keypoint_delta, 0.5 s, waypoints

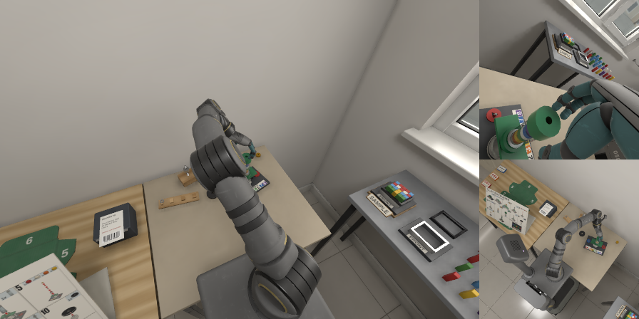R 14 550 530, 4 100 2, 96 -3 -27, 45, tips 7 11 104, 20 68 105, 3 68 105. Base. Camera 750, 0 74 67, 100 0 0

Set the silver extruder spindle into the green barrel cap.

R351509514492500467500500542t505498500i497503500m500503500 B500500500
